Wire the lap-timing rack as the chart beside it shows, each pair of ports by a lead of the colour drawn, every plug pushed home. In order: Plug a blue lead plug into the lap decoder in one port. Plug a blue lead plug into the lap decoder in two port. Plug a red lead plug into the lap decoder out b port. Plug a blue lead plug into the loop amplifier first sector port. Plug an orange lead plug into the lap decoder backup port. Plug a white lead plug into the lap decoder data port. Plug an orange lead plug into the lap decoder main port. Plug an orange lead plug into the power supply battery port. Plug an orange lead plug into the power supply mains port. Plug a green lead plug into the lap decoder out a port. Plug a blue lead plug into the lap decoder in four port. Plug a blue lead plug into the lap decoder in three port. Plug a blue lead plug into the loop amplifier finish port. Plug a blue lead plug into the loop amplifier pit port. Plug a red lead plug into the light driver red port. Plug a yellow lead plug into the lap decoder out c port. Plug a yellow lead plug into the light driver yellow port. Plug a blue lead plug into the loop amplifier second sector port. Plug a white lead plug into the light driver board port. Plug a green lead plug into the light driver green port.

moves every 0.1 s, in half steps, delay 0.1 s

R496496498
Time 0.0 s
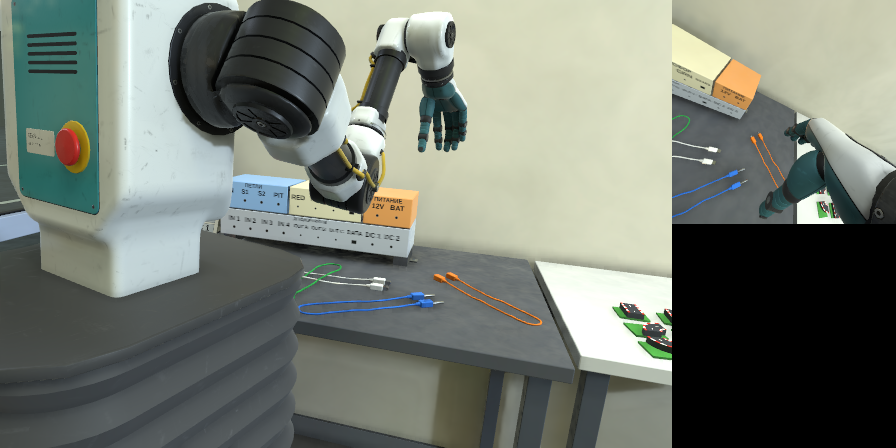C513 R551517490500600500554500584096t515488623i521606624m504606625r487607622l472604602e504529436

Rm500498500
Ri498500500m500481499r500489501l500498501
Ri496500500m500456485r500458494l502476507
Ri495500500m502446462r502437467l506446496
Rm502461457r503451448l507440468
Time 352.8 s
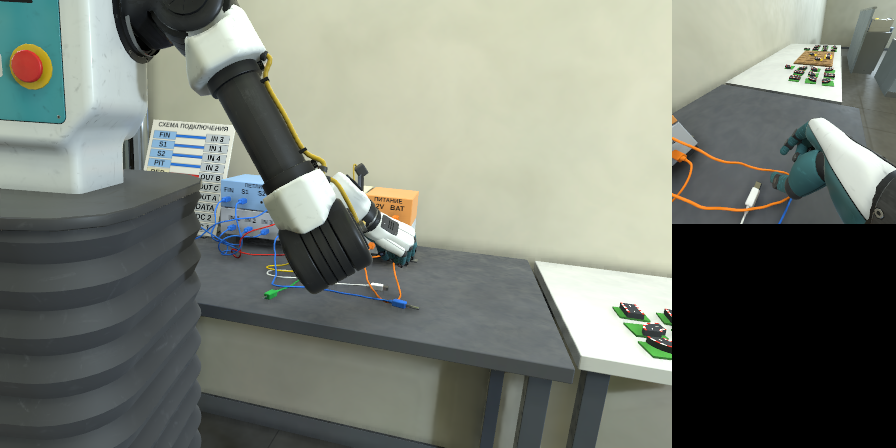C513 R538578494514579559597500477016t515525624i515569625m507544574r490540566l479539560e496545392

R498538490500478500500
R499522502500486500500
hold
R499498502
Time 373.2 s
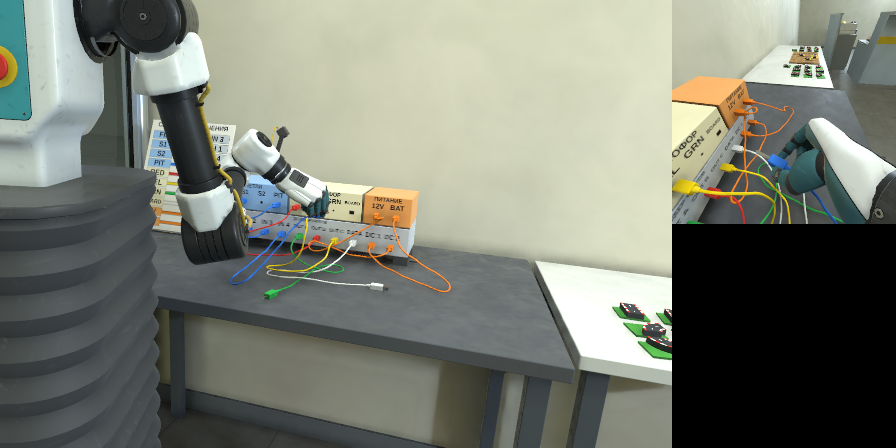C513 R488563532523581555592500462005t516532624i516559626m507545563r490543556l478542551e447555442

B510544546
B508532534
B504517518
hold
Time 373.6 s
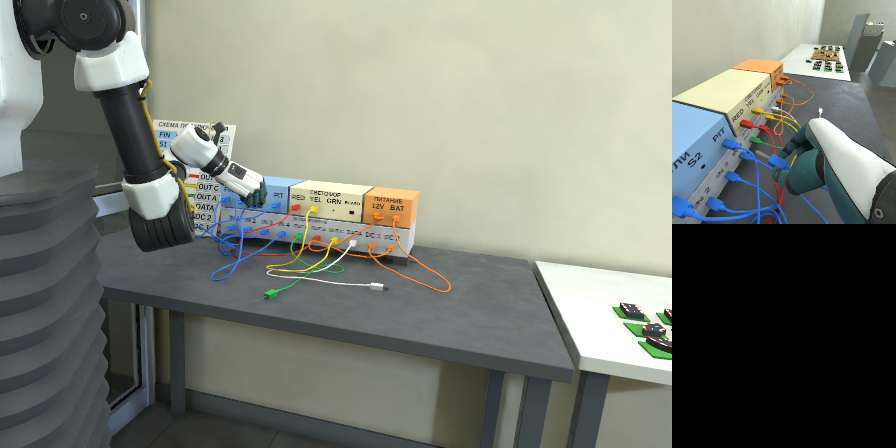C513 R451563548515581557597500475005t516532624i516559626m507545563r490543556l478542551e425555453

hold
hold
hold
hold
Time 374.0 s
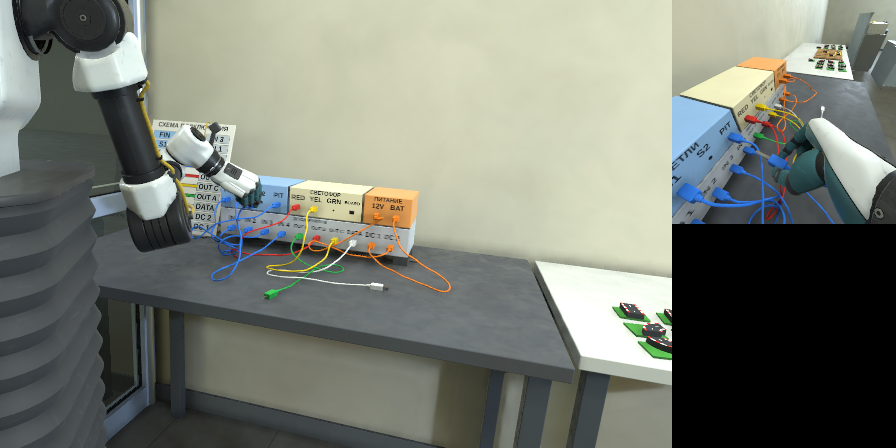C513 R450563549514581557597500476005t516532624i516559626m507545563r490543556l478542551e424555453

hold
hold
hold
R500496504
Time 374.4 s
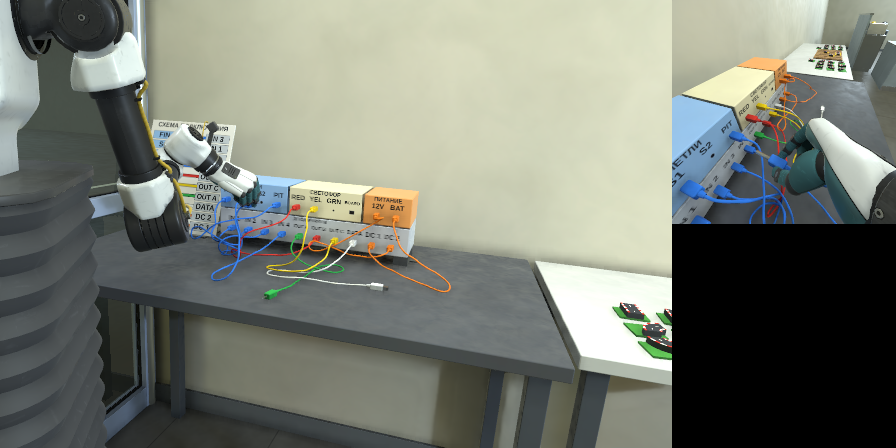C513 R449563549514581557597500476005t516532624i516559626m507545563r490543556l478542551e423555453

R491494529500496500500
R483492557500492500500
R485496562500490500500
R492504553500492500500t502513496i503486495
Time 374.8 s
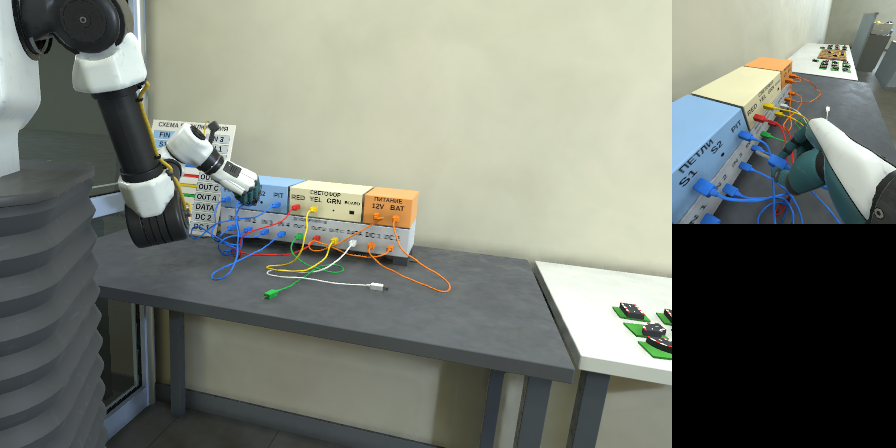C513 R448563555513581558598500478005t516532624i516559626m507545563r490543556l478542551e421554458

R502514542500492500500t502516495i503483493
R507516533500492500500t502514496i502485494
R506510519t502516495i502483494
Rt502514496i502486495
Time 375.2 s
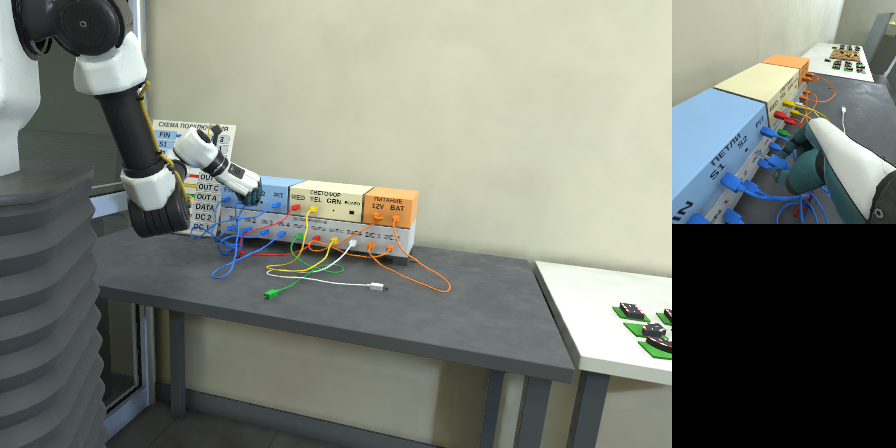C513 R448566565509581558599500484005t516532624i516558625m507545563r490543556l478542551e420551465

Rt502512497i502488496
hold
hold
hold
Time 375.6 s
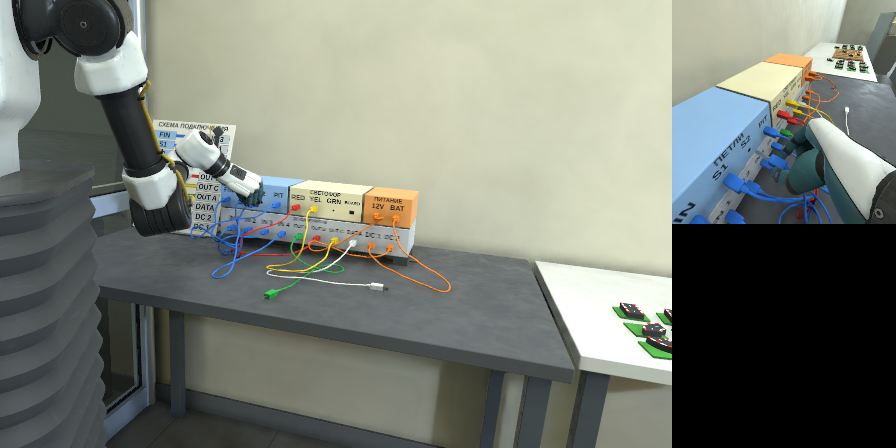C513 R449566566509581558599500485005t516532624i516559626m507545563r490543556l478542551e421551465

R496496498
hold
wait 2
R498500508497506501500
R498502517495512502500
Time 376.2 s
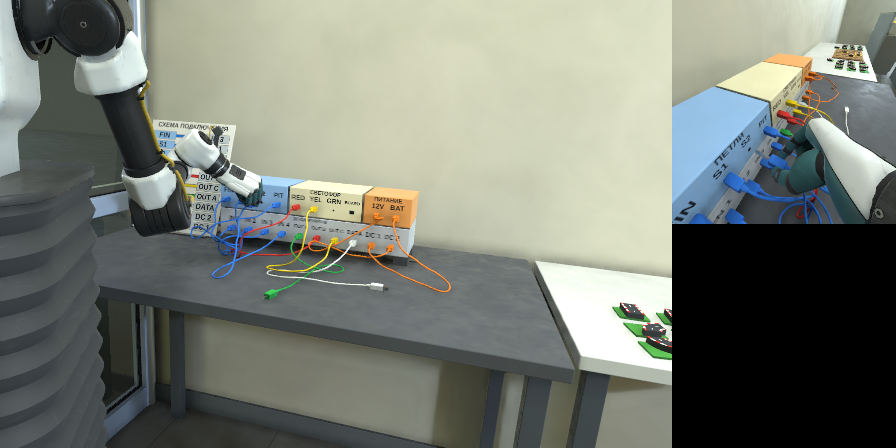C513 R448566566509581558599500485005t516532624i516559626m507545563r490543556l478542551e420551465

R498500517496510500500
R499498511
R501498507
R502496505
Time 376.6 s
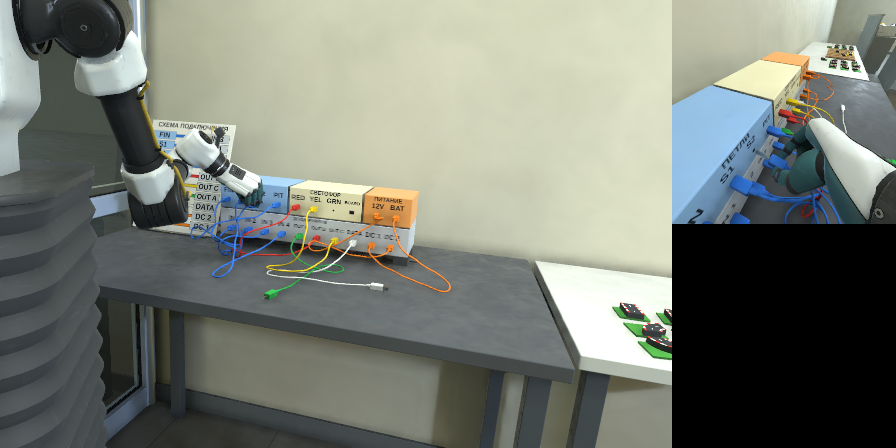C513 R449567569512583555598500479005t516532624i516559626m507545563r490543556l478542551e418549470

R503494506
R503494506
hold
hold
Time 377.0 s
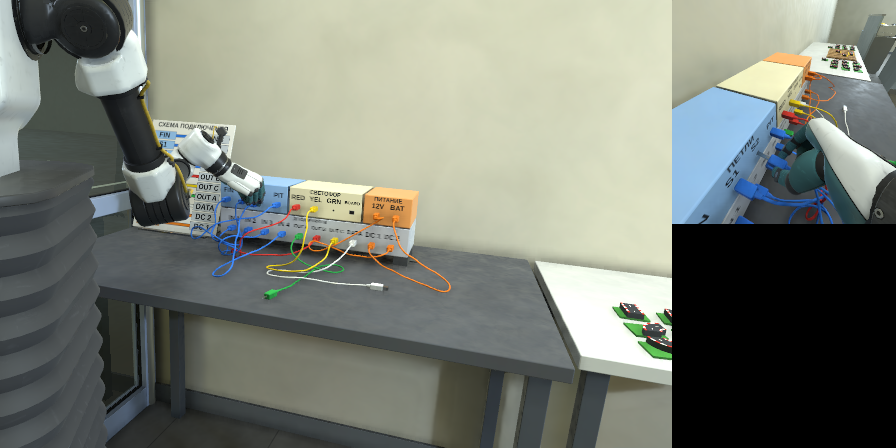C513 R449567571512583555598500479005t515532624i516559626m507545563r490543556l478542551e418548472

hold
R500496496500502500500t503513496i502487495
R502496496500506500500t503514496i502486495
R502496501500508500500
R501496507500508500500
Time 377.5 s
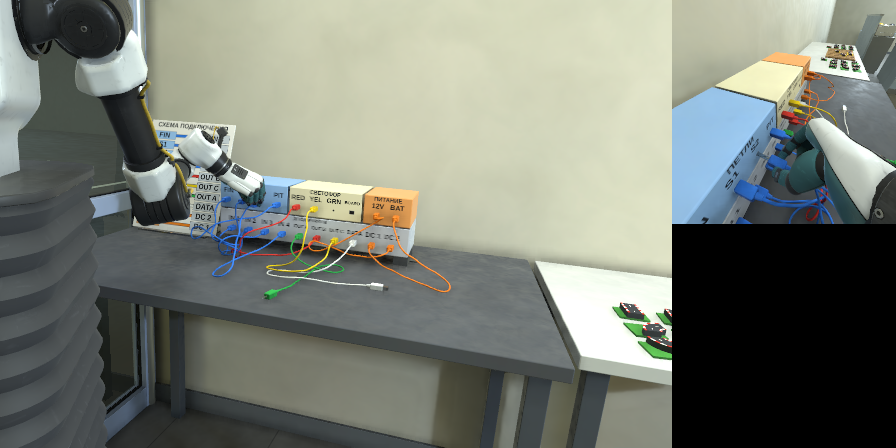C513 R450567571513583555597500478005t515532624i516558625m507545563r490543556l478542551e418548472

R501496512500508500500
R502496510500508500500
R501496512500508500500t505515495i503485494
R500496513500508500500t506519493i503482492
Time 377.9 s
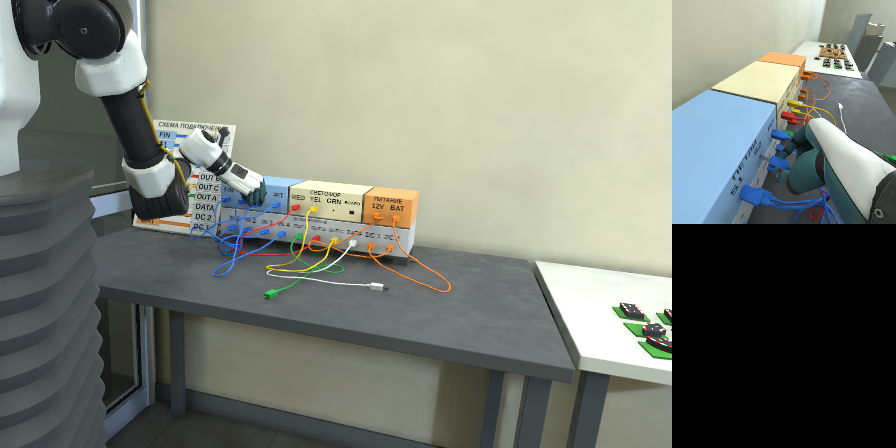C513 R450567573516583554596500472004t514532624i516558625m507545563r490543556l478542551e417546476

R501496514503508499500t507522492i504479491
R500496513503506499500t507524490i505476489
R500496513500506500500t507526489i505473487
R500494516500508500500t508529487i506470484
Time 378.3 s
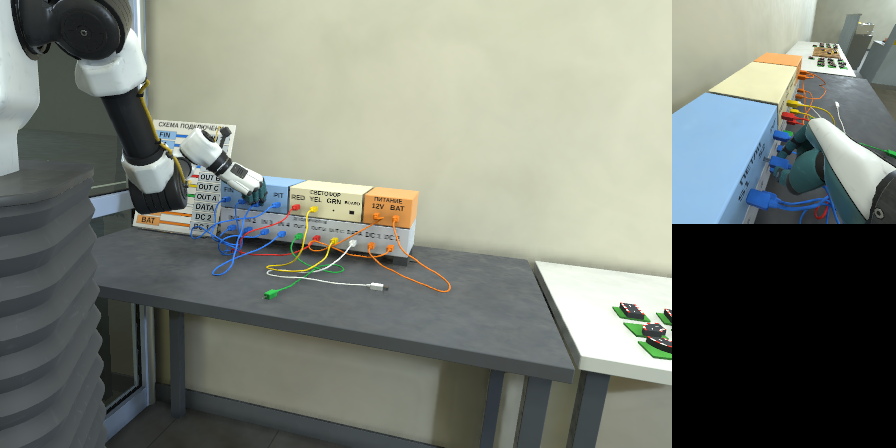C513 R451567574519583553594500467003t513534624i516558625m507545563r490543556l478542551e415544479

R501496519502508501500i506470485
R502496522503506499500t510528488
R503496524
R501496523502502501500
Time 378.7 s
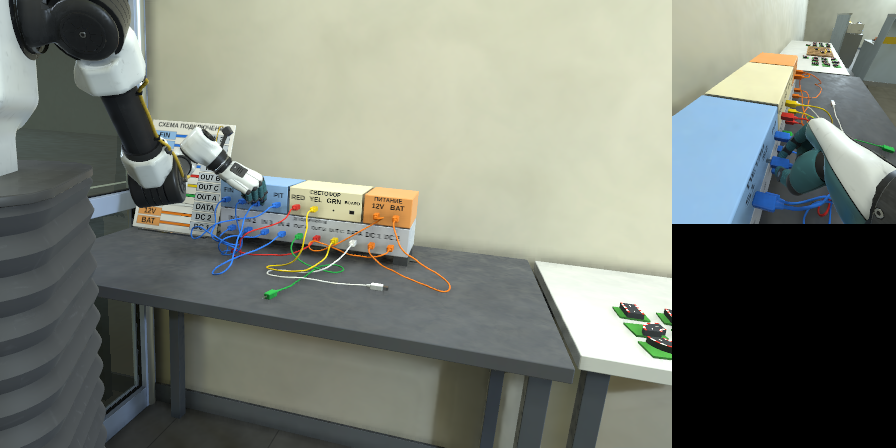C513 R451567576522583552592500461002t512535623i516559625m507545563r490543556l478542551e414542483

R502496517502504501500
R500496513503506499500
R500496513501504498500t512528488
hold
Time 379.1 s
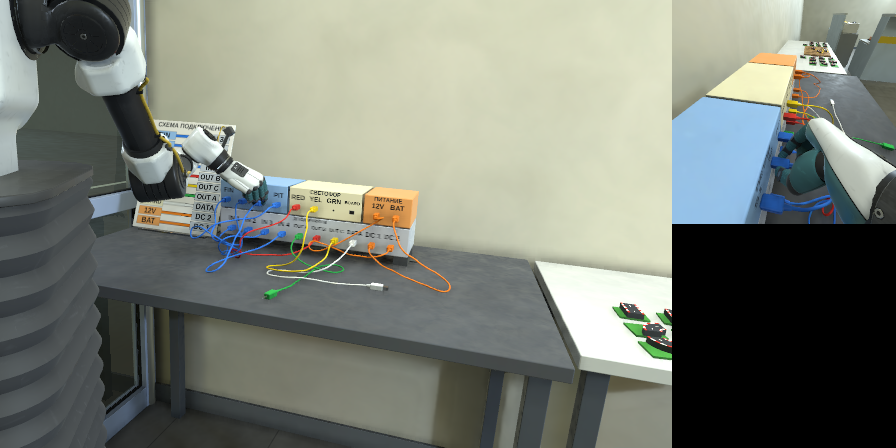C513 R452567578523583551591500458002t512535623i516559625m507545563r490543556l478542551e413540485

hold
R499496506t510521492i504476490
R498498499t503507498i501492497
R498498499t500499500i499501500
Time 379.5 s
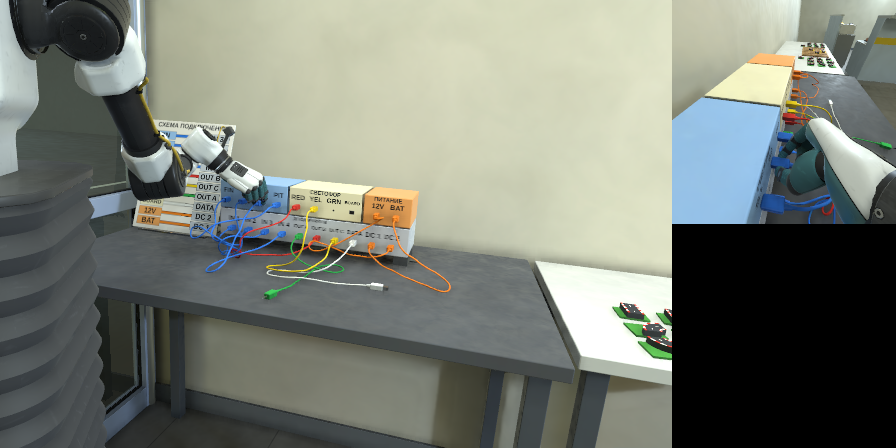C513 R452567578524583550591499458002t512535623i517559626m507545563r490543556l478542551e413539486

R497496501502500501500t499497500i499503500
Rt500495500i499504500
Rt502491500i499508499m500498503r500498503l500499501
Rt503494501m500499503r500497504l501498505
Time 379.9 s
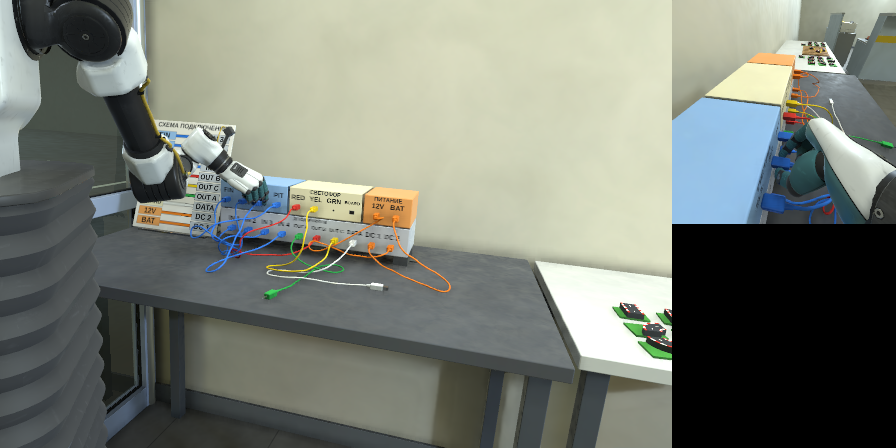C513 R452567578524583551591500458008t511531623i516563626m507545563r490543556l478542551e413540485

Ri500504500m500499507r500500505l500499504
Rm499500506r500500503l500499502
Rt501500500m499500506r500500502l500500502
R497484485m500500505r500500502
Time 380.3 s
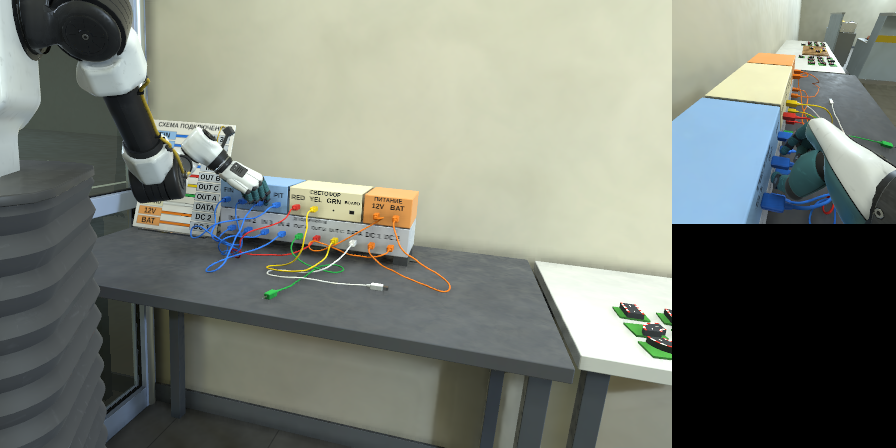C513 R452567578524583551591500458016t514525624i515569625m507543569r490541561l478540555e413540485

R494462460m500500502r500500502
R496452439m500500502r500500502l500500502
R507460431r500500502
R523480428r500500502
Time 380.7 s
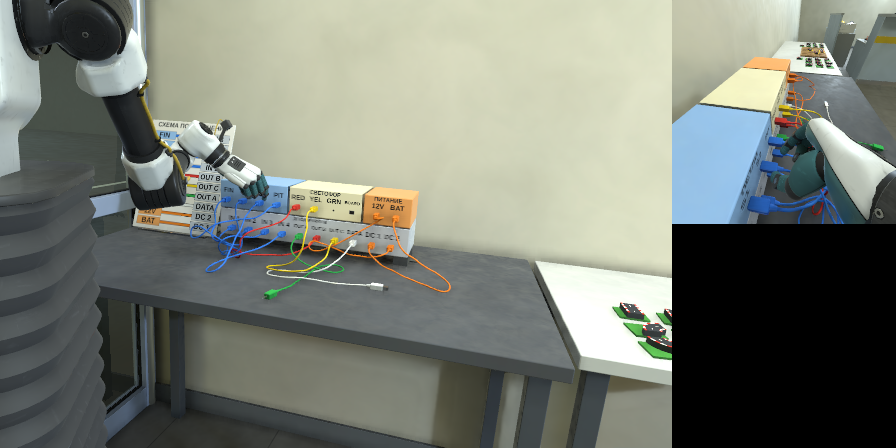C513 R451561571523583551591500458016t515525624i515569625m506543573r490541564l478540557e414544480

R537498427500504500500l501500501
R547512425501510498500r500499501
R553516426501514498500
R554518425501516498500l500499501
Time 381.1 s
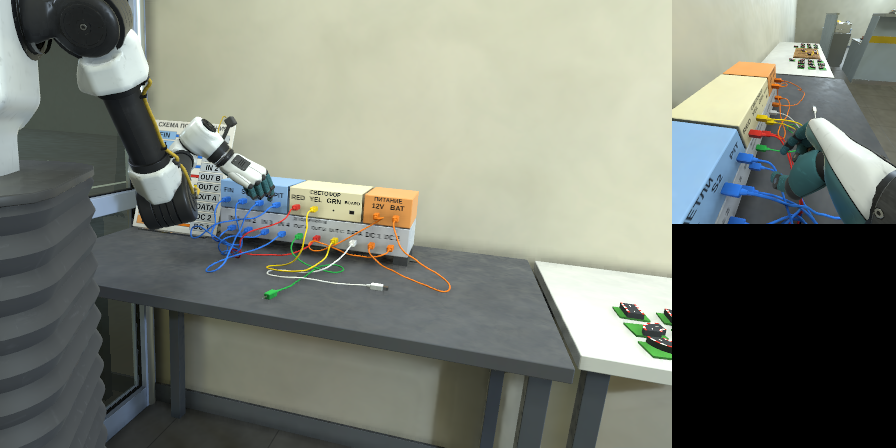C513 R458560556525582551589501455016t515525624i515569625m506543574r490541566l479540559e424549468

R555520423501518498500
R541516440501514498500
R520506467
hold
